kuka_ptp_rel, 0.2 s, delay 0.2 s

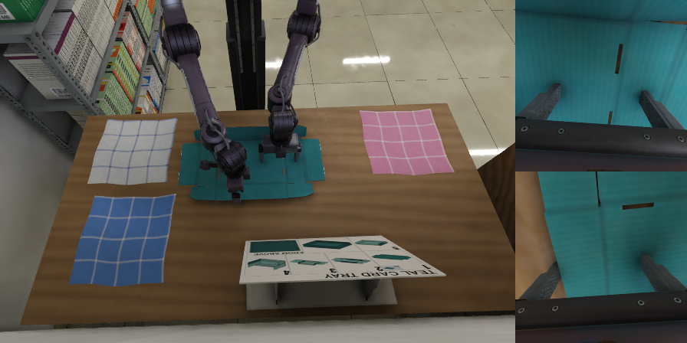R joints 35 -8 -18 38 -22 -75 -49, 557 -53 16, -5 0 -100, -100 2 5, 110. L joints 7 -5 -20 76 22 -83 -3, 462 94 15, 0 0 -100, 2 100 0, 110. Torso joints 876. Base. Camera 964 12 871, -47 0 -88, 5 100 -2

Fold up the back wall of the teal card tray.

R: PTP_REL {A1 -1.18, A2 0.20, A3 0.42, A4 2.84, A5 -0.84, A6 -1.73, A7 0.61}
L: PTP_REL {A1 -0.05, A2 0.02, A3 -0.03, A4 0.09, A5 0.02, A6 -0.02, A7 0.00}
